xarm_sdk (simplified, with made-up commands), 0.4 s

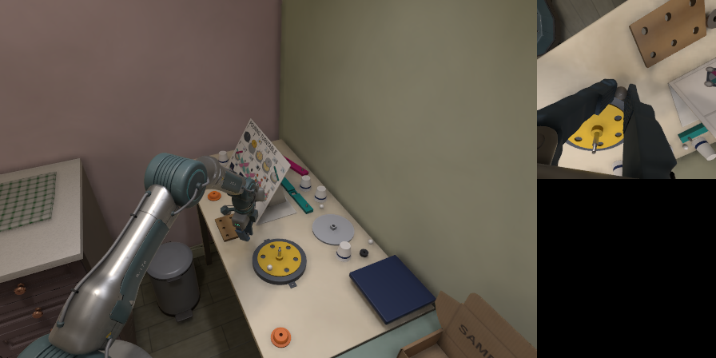R 400 604 78, 7 13 -99, 50 85 15, 17. Base. Camera 334 -298 1022, 13 78 -61, 99 -16 0
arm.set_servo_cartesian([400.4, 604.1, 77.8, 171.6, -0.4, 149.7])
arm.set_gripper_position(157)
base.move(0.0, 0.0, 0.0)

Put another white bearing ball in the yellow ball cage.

arm.set_servo_cartesian([448.5, 539.2, 65.3, 172.0, -0.1, 149.5])
arm.set_gripper_position(1)
